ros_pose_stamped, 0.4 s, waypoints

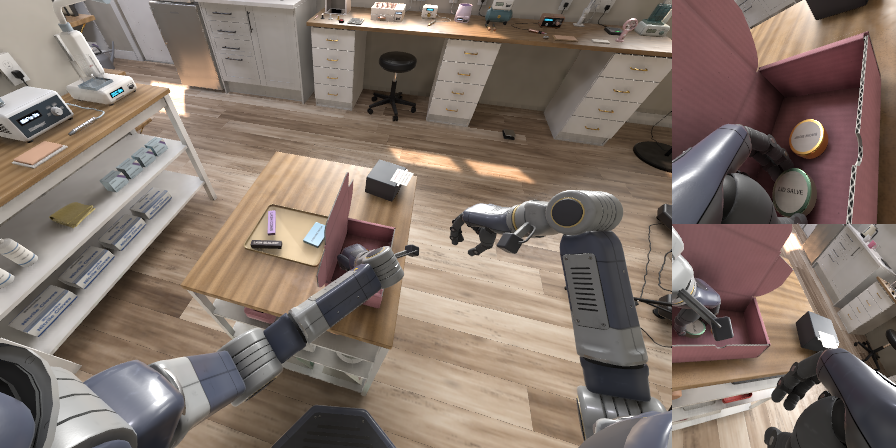R 492 -264 1004, 0 0 -100, 82 58 0, 24, tips 15 27 124, 24 66 126, 6 67 125, -10 40 66, -21 39 60. L 512 -29 822, 0 0 -100, -88 -48 0, 40, tips 15 -18 124, 24 -74 126, 6 -72 125, -10 -42 56, -22 -42 51. Base. Head 4 50. Camera 111 4 1510, 64 5 -77, 7 -100 0
right_pose: {position: {x: 0.4923, y: -0.2642, z: 1.0036}, orientation: {x: 0.461, y: 0.887, z: -0.001, w: 0.001}}
right_gripper: {position: 0.0239}
right_thumb: {thumb_x: 0.0147, thumb_y: 0.0275, thumb_z: 0.1243}
right_index: {index_x: 0.0241, index_y: 0.0663, index_z: 0.1256}
right_middle: {middle_x: 0.0060, middle_y: 0.0665, middle_z: 0.1252}
right_ring: {ring_x: -0.0097, ring_y: 0.0403, ring_z: 0.0663}
right_little: {little_x: -0.0212, little_y: 0.0394, little_z: 0.0596}
left_pose: {position: {x: 0.5121, y: -0.0294, z: 0.8220}, orientation: {x: -0.859, y: 0.512, z: 0.001, w: 0.001}}
left_gripper: {position: 0.0401}
left_thumb: {thumb_x: 0.0148, thumb_y: -0.0179, thumb_z: 0.1241}
left_index: {index_x: 0.0238, index_y: -0.0739, index_z: 0.1256}
left_middle: {middle_x: 0.0063, middle_y: -0.0722, middle_z: 0.1252}
left_ring: {ring_x: -0.0100, ring_y: -0.0424, ring_z: 0.0560}
left_little: {little_x: -0.0219, little_y: -0.0417, little_z: 0.0506}
base: {forward: 0.0000, left: 0.0000, turn_left: 0.000}
head: {pan: 0.070, tilt: 0.871}

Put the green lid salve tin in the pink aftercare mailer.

right_pose: {position: {x: 0.4921, y: -0.2641, z: 1.0037}, orientation: {x: 0.461, y: 0.887, z: -0.001, w: 0.001}}
right_gripper: {position: 0.0244}
right_thumb: {thumb_x: 0.0147, thumb_y: 0.0272, thumb_z: 0.1244}
right_index: {index_x: 0.0241, index_y: 0.0665, index_z: 0.1257}
right_middle: {middle_x: 0.0060, middle_y: 0.0667, middle_z: 0.1252}
right_ring: {ring_x: -0.0097, ring_y: 0.0403, ring_z: 0.0655}
right_little: {little_x: -0.0210, little_y: 0.0394, little_z: 0.0597}
left_pose: {position: {x: 0.5119, y: -0.0293, z: 0.8205}, orientation: {x: -0.859, y: 0.512, z: 0.000, w: 0.001}}
left_gripper: {position: 0.0498}
left_thumb: {thumb_x: 0.0149, thumb_y: -0.0136, thumb_z: 0.1244}
left_index: {index_x: 0.0240, index_y: -0.0795, index_z: 0.1258}
left_middle: {middle_x: 0.0064, middle_y: -0.0776, middle_z: 0.1255}
left_ring: {ring_x: -0.0100, ring_y: -0.0416, ring_z: 0.0560}
left_little: {little_x: -0.0211, little_y: -0.0408, little_z: 0.0512}
base: {forward: 0.0000, left: 0.0001, turn_left: 0.000}
head: {pan: 0.068, tilt: 0.872}
